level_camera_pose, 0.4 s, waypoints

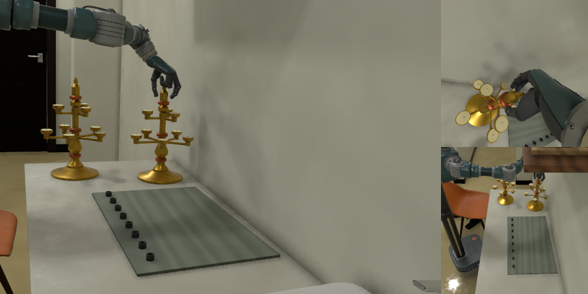R -191 178 1716, -1 100 1, 100 1 -7, 44, tips 14 17 124, 24 75 125, 6 76 125, -10 40 63, -22 40 56. Base. Camera 495, 1 20 98, 100 -7 0
R452545679499600501600501493044t500500500i500500500m500500500r500500500l500500500 B500500500

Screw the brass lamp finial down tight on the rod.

R452545679499600501600501492036t501507501i500495500m500495500r500500503l501499503
